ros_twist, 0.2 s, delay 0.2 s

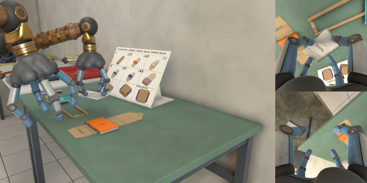R 458 -140 942, 24 7 -97, 77 59 23, 118, tips 0 -69 179, 68 0 179, 0 68 179, -68 0 179. L 523 218 905, 0 0 -100, -84 54 0, 106, tips 0 62 179, 46 0 176, 0 -63 179, -45 0 176. Base. Camera 705 -793 1184, 2 96 -27, 100 -3 -1

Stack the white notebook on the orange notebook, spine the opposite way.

right_twist: {linear: {x: 0.000, y: -0.002, z: 0.000}, angular: {x: 0.00, y: 0.00, z: 0.00}}
right_gripper: {position: 0.118}
right_thumb: {thumb_x: 0.000, thumb_y: 0.000, thumb_z: 0.000}
right_index: {index_x: 0.000, index_y: 0.000, index_z: 0.000}
right_middle: {middle_x: 0.000, middle_y: 0.000, middle_z: 0.000}
right_ring: {ring_x: 0.000, ring_y: 0.000, ring_z: 0.000}
left_twist: {linear: {x: 0.082, y: -0.220, z: -0.014}, angular: {x: 0.02, y: -0.01, z: -0.53}}
left_gripper: {position: 0.092}
left_thumb: {thumb_x: 0.000, thumb_y: 0.000, thumb_z: 0.000}
left_index: {index_x: 0.000, index_y: 0.000, index_z: 0.000}
left_middle: {middle_x: 0.000, middle_y: 0.000, middle_z: 0.000}
left_ring: {ring_x: 0.000, ring_y: 0.000, ring_z: 0.000}
cmd_vel: {linear: {x: 0.000, y: 0.000}, angular: {z: 0.00}}
